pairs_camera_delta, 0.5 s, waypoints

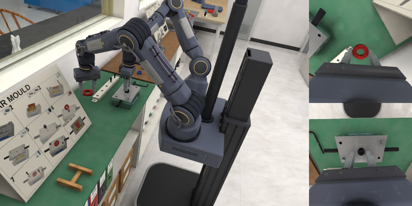R -143 -85 1237, -13 82 56, -20 53 -82, 36. L -320 -55 1140, -13 82 56, -87 18 -46, 49. Base. Camera 724, 13 -82 -56

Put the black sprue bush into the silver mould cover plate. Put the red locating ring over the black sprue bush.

R: position x=-45 y=-70 z=+76 rotation rx=+5.4 ry=-33.8 rz=-23.1 grip=-9 | L: position x=+61 y=-15 z=+28 grip=-10 | base forward=+0 left=+0 turn_left=+0.0
